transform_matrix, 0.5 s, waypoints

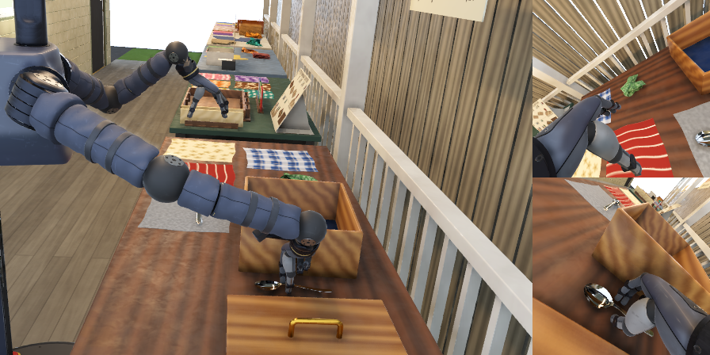R 608 -389 18, 0 0 -100, 23 97 0, 24, tips 15 27 125, 24 66 125, 6 67 126, -10 40 66, -22 39 59. L 555 302 262, 0 0 -100, -100 0 0, 96, tips 15 12 123, 21 -106 124, 4 -106 125, -13 -107 122, -28 -104 102. Base. Camera 152 -1453 686, 32 89 -33, 95 -31 8
right matrix: -0.974 0.228 -0.003 0.608 0.228 0.974 0.002 -0.389 0.003 0.002 -1.000 0.018; gripper: 0.024; thumb: 0.015 0.027 0.125; index: 0.024 0.066 0.125; middle: 0.006 0.067 0.126; ring: -0.010 0.040 0.066; little: -0.022 0.039 0.059
left matrix: 0.000 -1.000 -0.001 0.555 -1.000 0.000 0.000 0.302 0.000 0.001 -1.000 0.262; gripper: 0.096; thumb: 0.015 0.012 0.123; index: 0.021 -0.106 0.124; middle: 0.004 -0.106 0.125; ring: -0.013 -0.107 0.122; little: -0.028 -0.104 0.102
base: 0.000 0.000 0.000

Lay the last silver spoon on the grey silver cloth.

right gripper: 0.003; thumb: 0.015 0.039 0.125; index: 0.024 0.056 0.125; middle: 0.006 0.055 0.126; ring: -0.010 0.041 0.066; little: -0.021 0.039 0.059
